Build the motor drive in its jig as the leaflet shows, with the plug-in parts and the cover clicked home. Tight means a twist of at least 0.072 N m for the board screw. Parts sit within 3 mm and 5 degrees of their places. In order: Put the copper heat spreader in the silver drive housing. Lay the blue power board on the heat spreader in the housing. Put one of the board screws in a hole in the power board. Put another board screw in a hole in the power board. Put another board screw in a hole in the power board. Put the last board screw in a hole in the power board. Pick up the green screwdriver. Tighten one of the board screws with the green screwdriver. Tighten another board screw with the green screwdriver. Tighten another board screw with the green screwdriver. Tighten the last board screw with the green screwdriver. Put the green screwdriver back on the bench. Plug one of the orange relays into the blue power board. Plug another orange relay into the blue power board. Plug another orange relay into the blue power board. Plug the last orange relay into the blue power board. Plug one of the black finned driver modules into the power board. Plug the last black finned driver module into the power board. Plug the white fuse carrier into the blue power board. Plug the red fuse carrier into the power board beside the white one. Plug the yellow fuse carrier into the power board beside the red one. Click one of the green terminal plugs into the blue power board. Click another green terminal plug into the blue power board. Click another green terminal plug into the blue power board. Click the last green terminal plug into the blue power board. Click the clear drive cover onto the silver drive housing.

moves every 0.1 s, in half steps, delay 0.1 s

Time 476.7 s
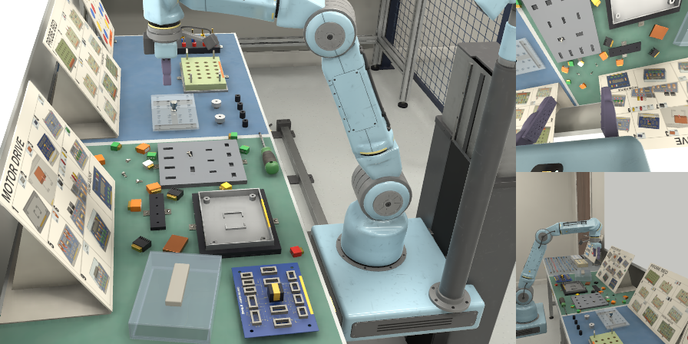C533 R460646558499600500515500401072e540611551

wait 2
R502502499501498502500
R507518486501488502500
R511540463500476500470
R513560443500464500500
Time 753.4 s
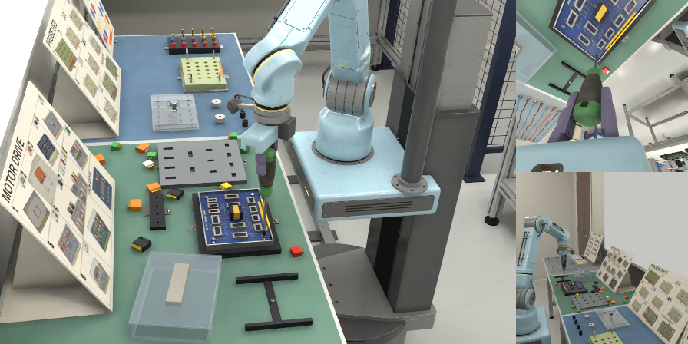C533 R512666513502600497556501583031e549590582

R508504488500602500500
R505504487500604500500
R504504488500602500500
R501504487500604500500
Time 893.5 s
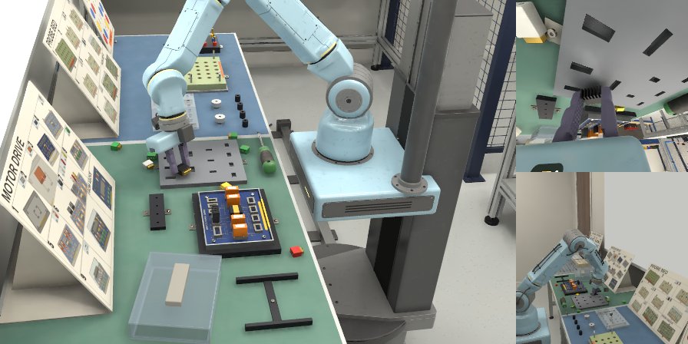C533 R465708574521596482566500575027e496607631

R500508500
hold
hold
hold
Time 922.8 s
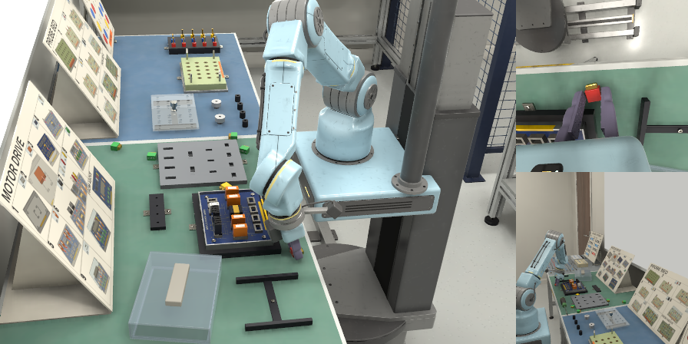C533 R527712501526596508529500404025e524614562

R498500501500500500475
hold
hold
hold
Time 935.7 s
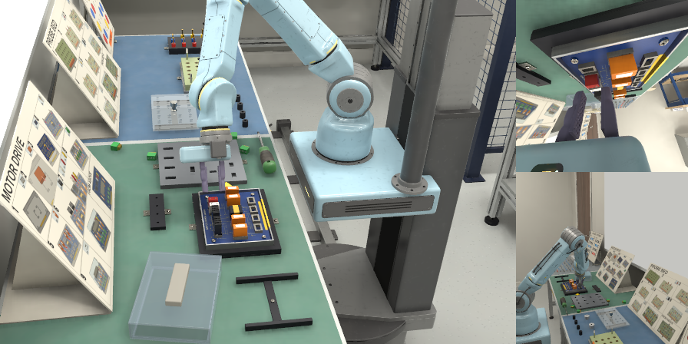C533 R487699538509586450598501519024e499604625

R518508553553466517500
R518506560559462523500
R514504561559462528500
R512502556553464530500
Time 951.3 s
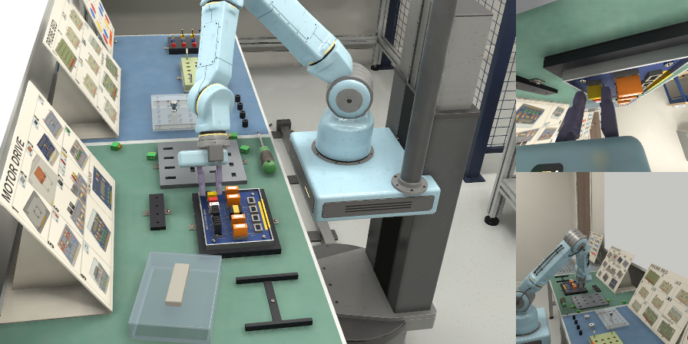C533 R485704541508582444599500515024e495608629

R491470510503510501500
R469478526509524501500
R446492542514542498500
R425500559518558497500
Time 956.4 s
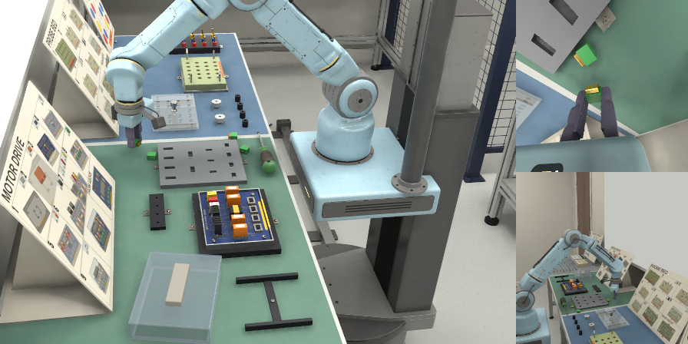C533 R435706593499600500457500409020e500606604

R604496459501534497500
R580500469499526498500
R553502480500516500500
R526510489500508500500
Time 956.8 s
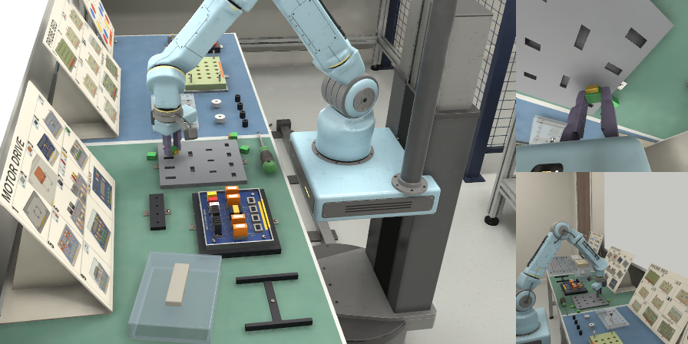C533 R457705584499600501437500423020e514598598

R507516497
R499516498
R499512498
R500510500
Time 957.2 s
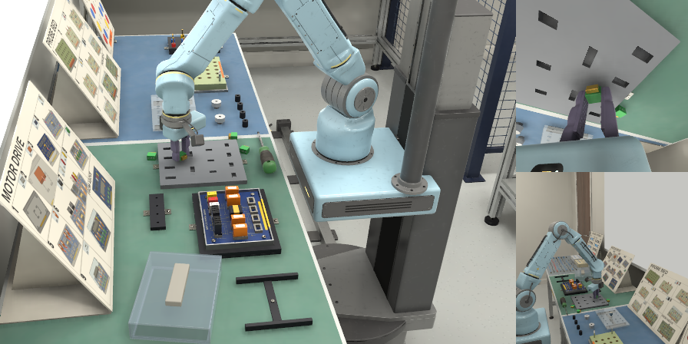C533 R460708583499600501434500425020e515598597

R500510500
R500506500
hold
hold
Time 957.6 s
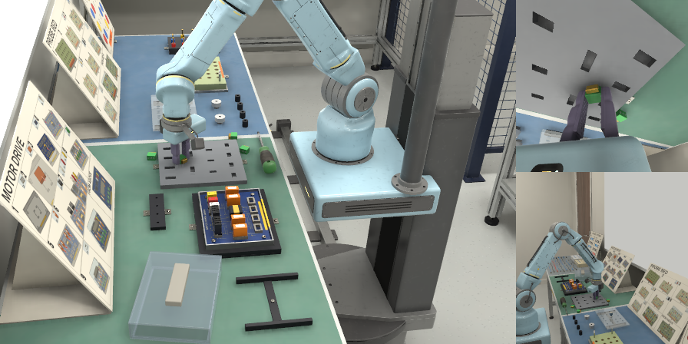C533 R460710583499600501434500425020e514599596

R500502500500500500510
R500502500500500500506
hold
hold
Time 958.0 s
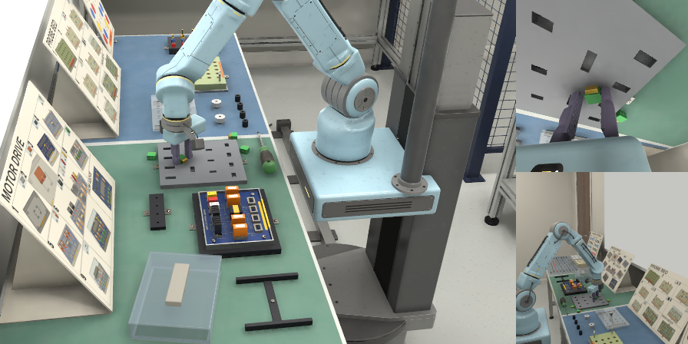C533 R460710583499600501434500425026e514599596

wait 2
R498496501
R497492499499500498500
R499492498492500492500
R499496498487500484500
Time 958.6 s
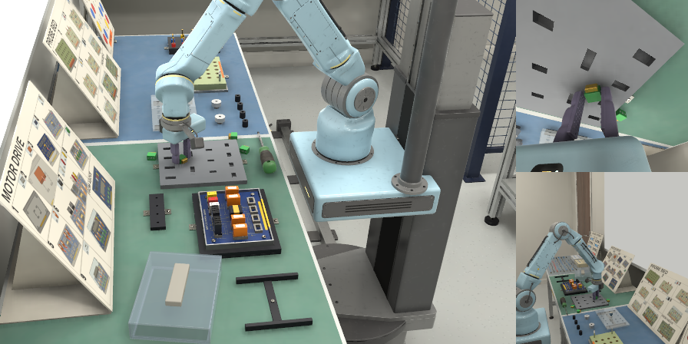C533 R460709583499600500434500425026e514599597

R500500500474500469500
R501502497463500457500
R499498498454500447500
R499496498451500444500
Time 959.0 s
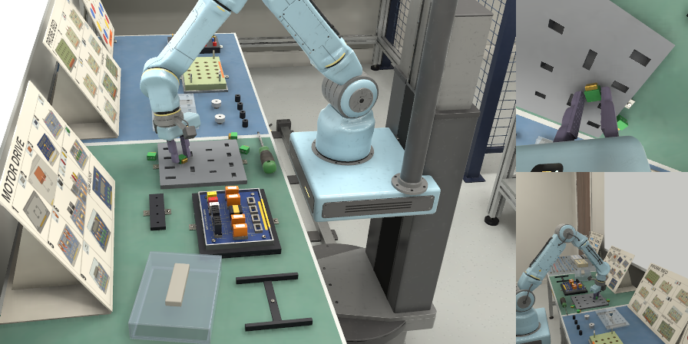C533 R460709582521596482434500425026e505602606

R497494499451500444500
R500494500456500451500
R498496501465500463500
R498498501477500477500
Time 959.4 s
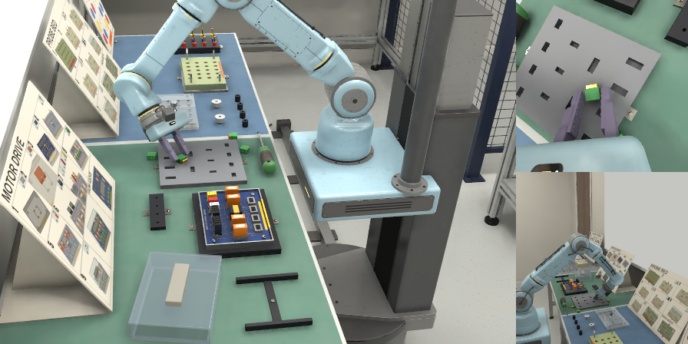C533 R460708582554570453434500425026e489615620

R500504500490500487500
R502508499
hold
hold
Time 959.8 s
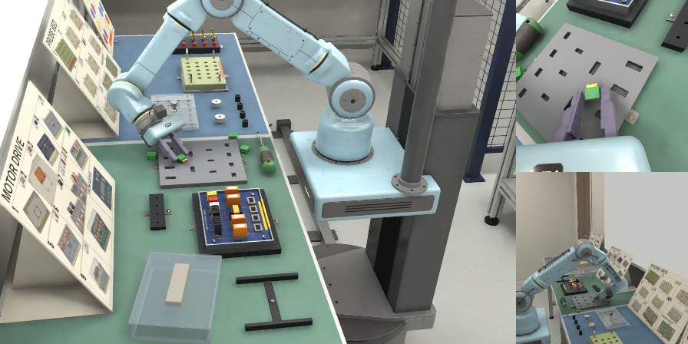C533 R460708582562558447434501425026e484621624

hold
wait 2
R501500502498500501500
hold
R501500502
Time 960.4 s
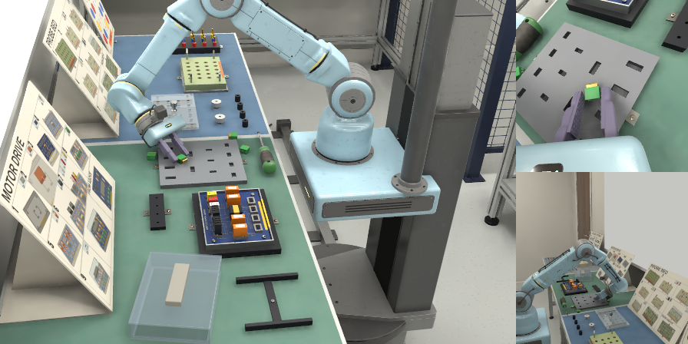C533 R460708582561558446434500425026e484621625

R503502501500502500500
hold
hold
hold
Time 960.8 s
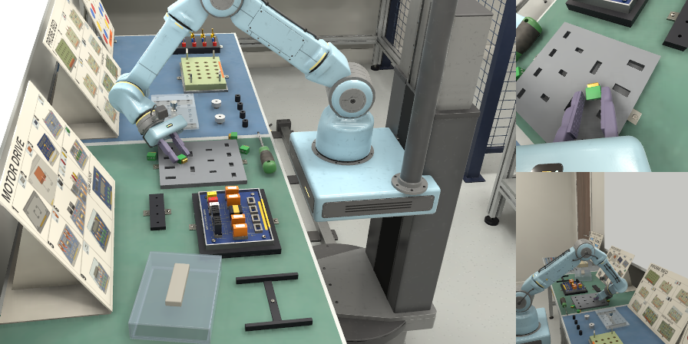C533 R460709582561558446433500425026e484621625

R500498500500500500474
hold
R500500500
hold
hold
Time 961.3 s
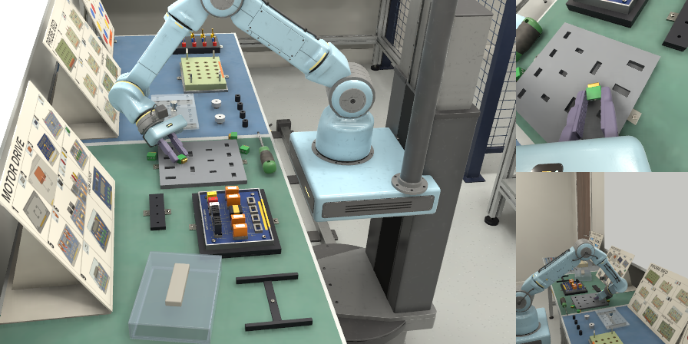C533 R460708582561558446433500425021e484621625

hold
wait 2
R500494500
R500486500
R500466500
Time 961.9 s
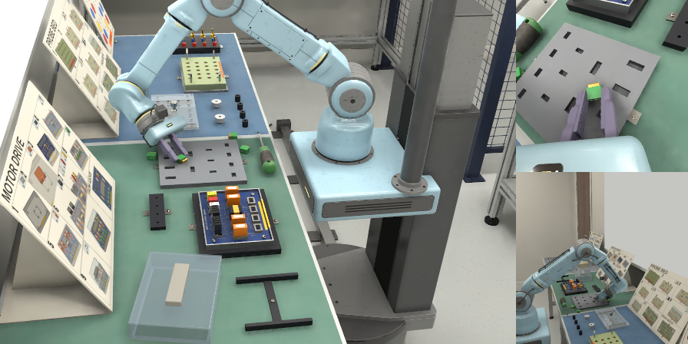C533 R460708582561558446433500425020e484620625

R502448499501498502500
R511444491508494508500
R524448479513488516500
R544466465524478531500
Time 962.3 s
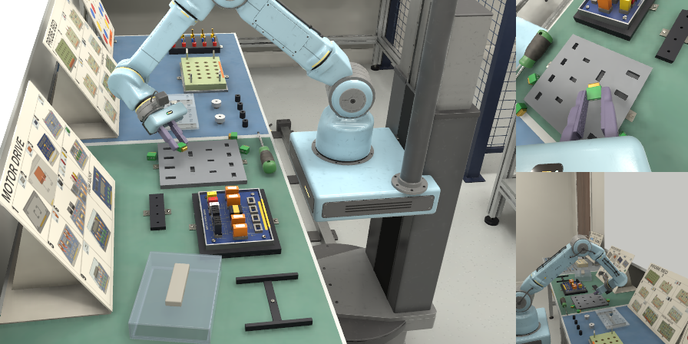C533 R461698582560561448435500424020e490614624

R558486452531470543500
R567500442533464553500
R568504439532462561500
R567504438528462567500e609444444
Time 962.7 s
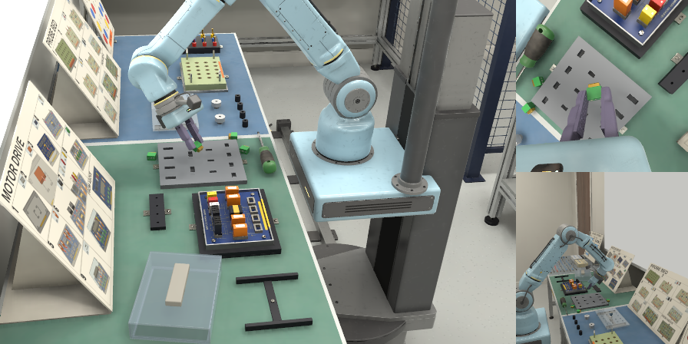C533 R473694572546585474452499412020e507599611

R565502436523464566500e596456465
R560500441516466560500e579468481
R552498444511470554500e564478482
R546498449508472551500e554484480
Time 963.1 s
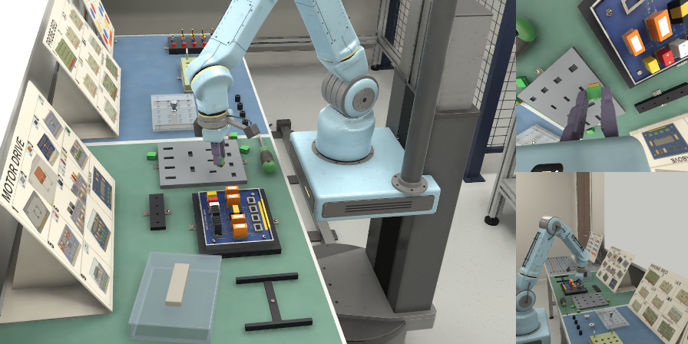C533 R487695558504600499479499402020e527590602

R543498452505474548500e549490478
R540498455501478543500e548494476
R538498456500478541500e550496469
R538500456500478541500e549498462
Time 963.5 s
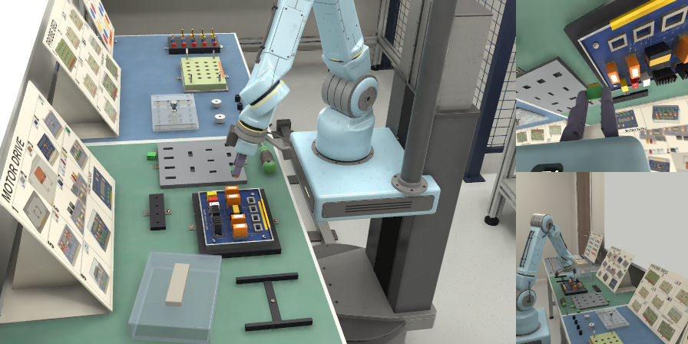C533 R496694547469595500499500400020e539587597

R537502459497480540500
R528514469496486528500
R517530482495492515500
R504532494499496507500
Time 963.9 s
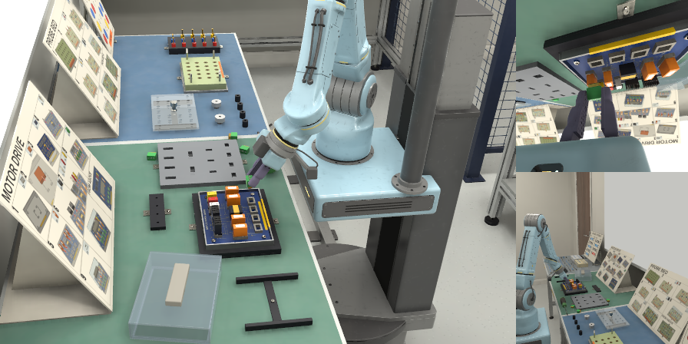C533 R504695539445583492514500401020e547588589

R502522499
R500510500
hold
hold
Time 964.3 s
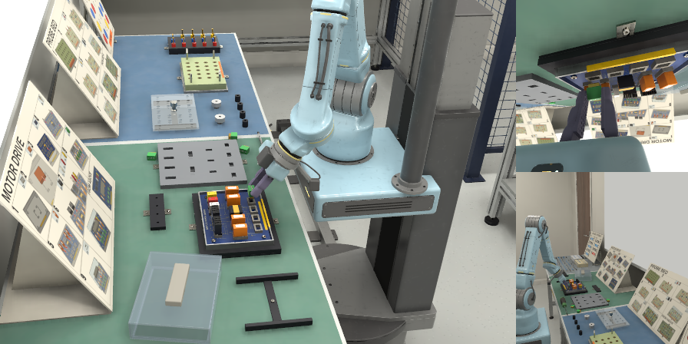C533 R505700538443581491515500401020e547590584

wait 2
R499504498500502500500
R499508498
R500508500
R500508500499500498500
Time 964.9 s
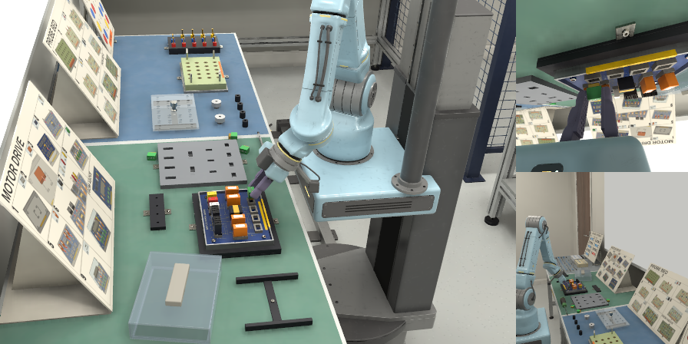C533 R504701538443581492514500401020e547591583

R500510500
R500512500
R500514500
R500518500
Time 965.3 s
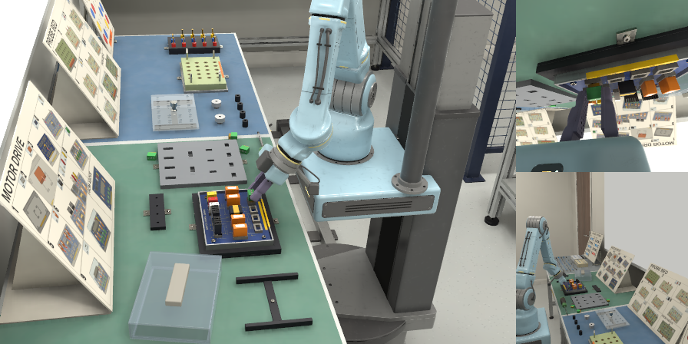C533 R504703538443582491514499401020e546591582

R498518501
hold
hold
R498508501
R498504501
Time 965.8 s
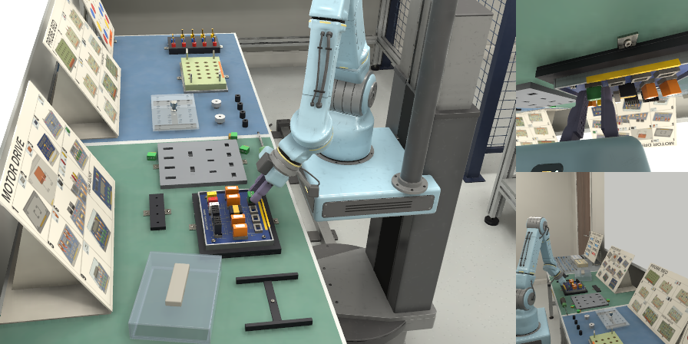C533 R504704538442581491514500401020e546592580

R498500501
R498498501
hold
hold
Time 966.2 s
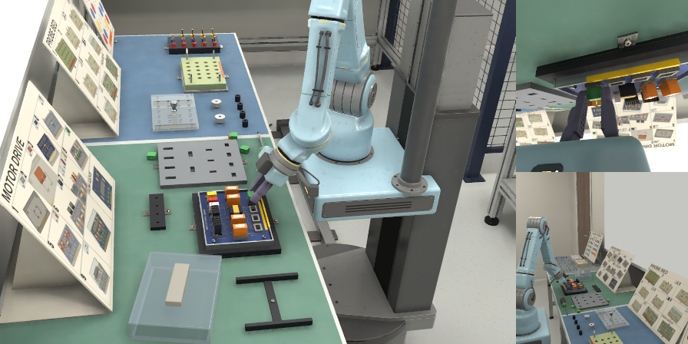C533 R504704538443582491515499401020e546592581

R500498500501500502510
R500498500501500502505
hold
hold
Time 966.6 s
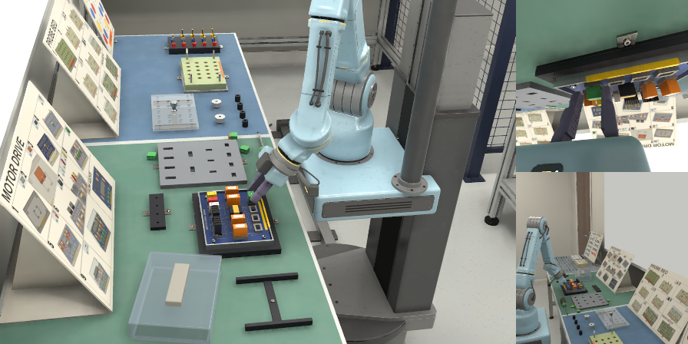C533 R504704537443582491515500401030e546592581

hold
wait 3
R500494500
R500486500
R498470501
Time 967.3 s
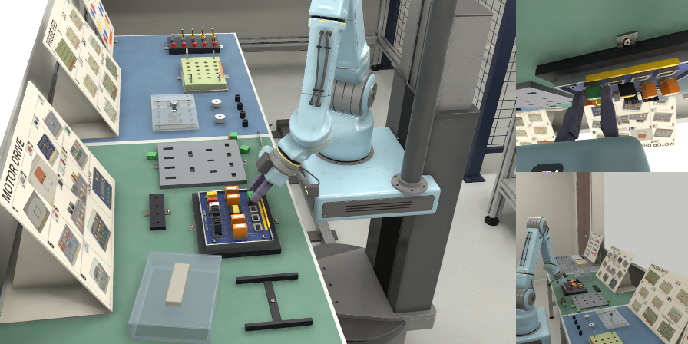C533 R504704537443582491515500401025e546592581

R493458503499500498500
R476460516500502489500
R458474530503504481500
R442490543503506477500
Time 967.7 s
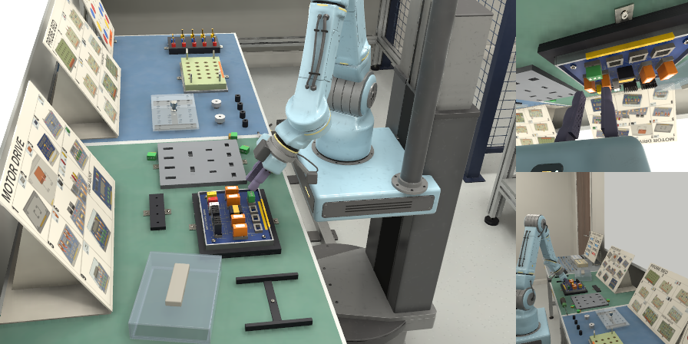C533 R502696539446584492514499401025e547588589

R434498551503506475500
R432500554503506475506
R432502554504506472500
R432502554504506472500
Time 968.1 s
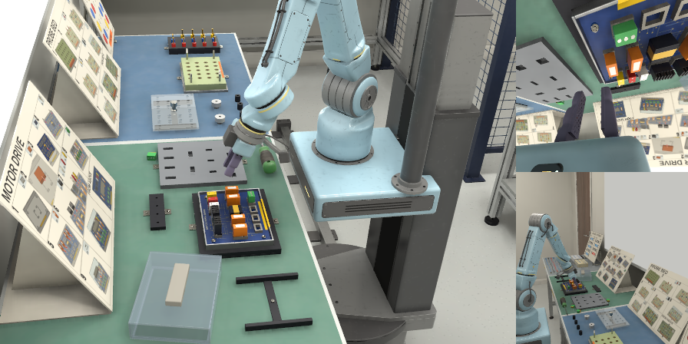C533 R489694550461592496509499400025e538587598

R430502557503506471500
R428502560502506469500
R420502563502506469500
R414502568501506467500
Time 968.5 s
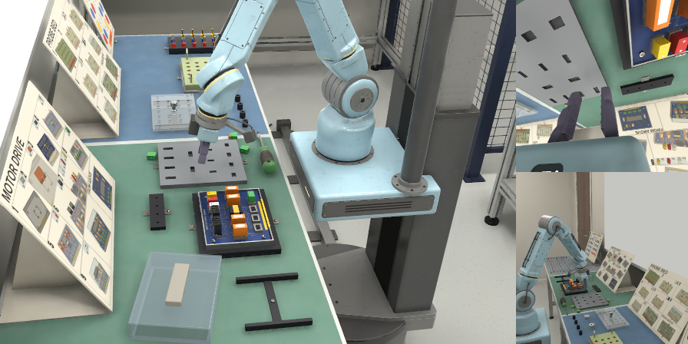C533 R474695563482598500504500400031e524590607

R409502572500508463500
R409502572500508463500
R414502568499508466500
R429506558499506470500
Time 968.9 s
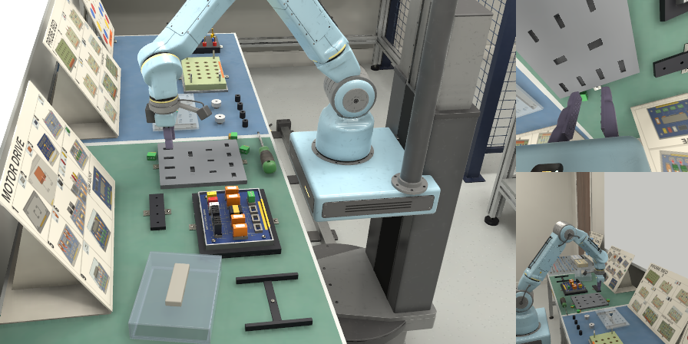C533 R454695578509600500498500400031e506599616

R443514545499504477497
R469526524501502487500
R487534510
R496528502
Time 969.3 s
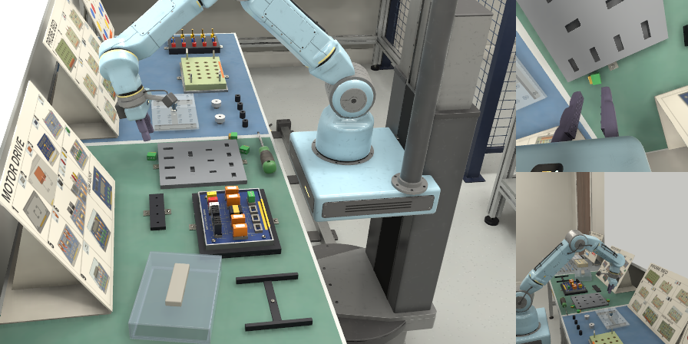C533 R442698588527596498494500400028e493610620

R498518501
R500508500
hold
hold
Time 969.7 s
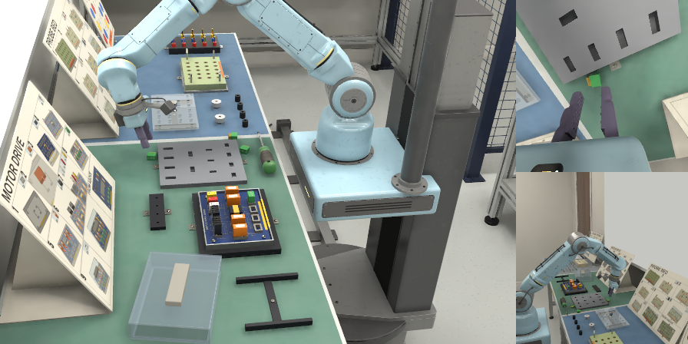C533 R441702589527596499494500400028e491612620

hold
hold
R501504502
R501508502
R503516501499502498500
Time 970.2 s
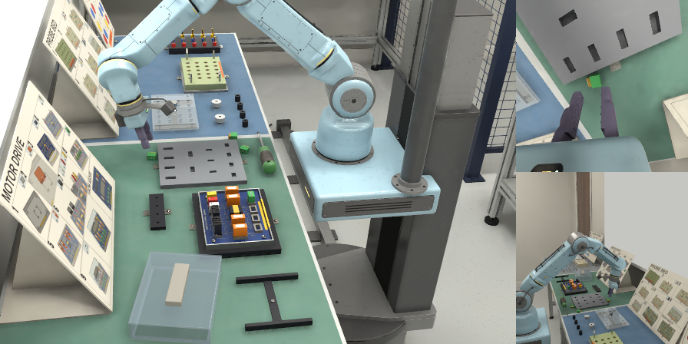C533 R442703589527596499494500400028e491612620

R504526500e490512506
R506534500e490514506
R506534500e490512502
R506524498e493508499
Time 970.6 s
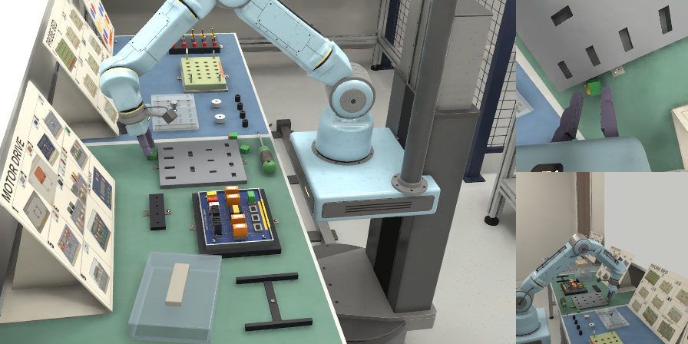C533 R443709589528596498493500400028e489615621

R503514501
R501508502
hold
R501500502
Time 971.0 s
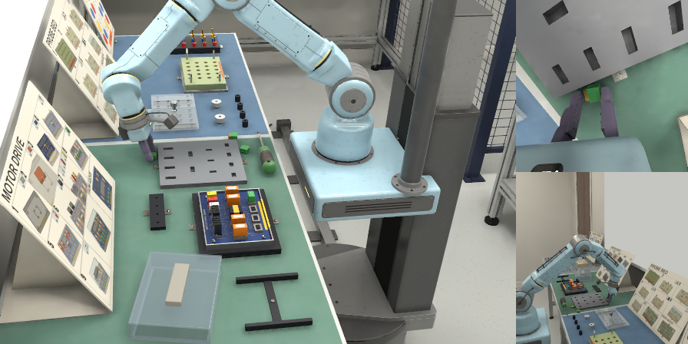C533 R443712589527596498493500400028e488616621

R501500502500500500472
hold
hold
hold
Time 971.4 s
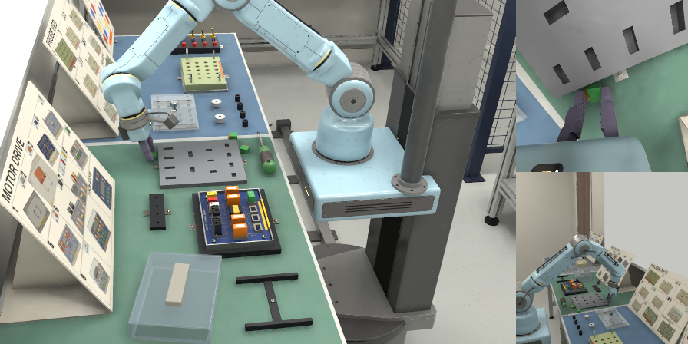C533 R443712589527596498493500400022e488616621

hold
hold
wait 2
R500492500
R502484499
